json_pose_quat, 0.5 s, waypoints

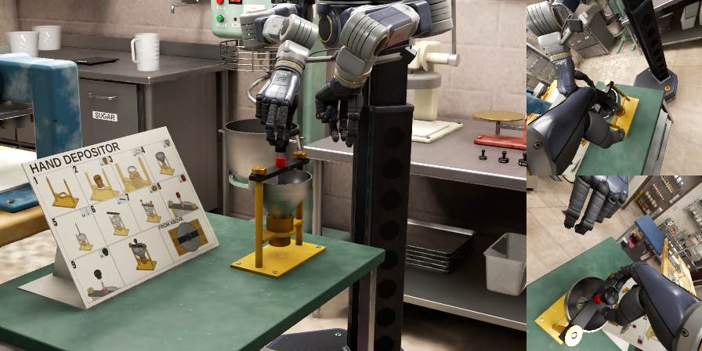R 300 438 1055, 7 -5 -100, 57 82 0, 45, tips 15 17 124, 24 77 125, 6 77 125, -10 40 63, -21 39 58. L 214 591 1082, 0 0 -100, -3 100 0, 33, tips 15 -23 124, 24 -71 125, 6 -71 125, -10 -40 66, -21 -39 59. Base. Camera 764 2041 1419, -25 -93 -26, -97 26 0
{"right": {"position": [0.300, 0.438, 1.055], "rotation": [0.039, 0.296, 0.954, -0.012], "gripper": 0.045, "thumb": [0.015, 0.017, 0.124], "index": [0.024, 0.077, 0.125], "middle": [0.006, 0.077, 0.125], "ring": [-0.010, 0.040, 0.063], "little": [-0.021, 0.039, 0.058]}, "left": {"position": [0.214, 0.591, 1.082], "rotation": [0.002, 0.014, -1.000, 0.002], "gripper": 0.033, "thumb": [0.015, -0.023, 0.124], "index": [0.024, -0.071, 0.125], "middle": [0.006, -0.071, 0.125], "ring": [-0.010, -0.040, 0.066], "little": [-0.021, -0.039, 0.059]}, "base": [0.000, 0.000, 0.000]}

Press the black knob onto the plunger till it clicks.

{"right": {"position": [0.300, 0.438, 1.073], "rotation": [0.002, 0.296, 0.955, 0.001], "gripper": 0.014, "thumb": [0.015, 0.031, 0.124], "index": [0.024, 0.062, 0.126], "middle": [0.006, 0.060, 0.125], "ring": [-0.010, 0.040, 0.065], "little": [-0.021, 0.040, 0.060]}, "left": {"position": [0.215, 0.590, 1.082], "gripper": 0.034}}
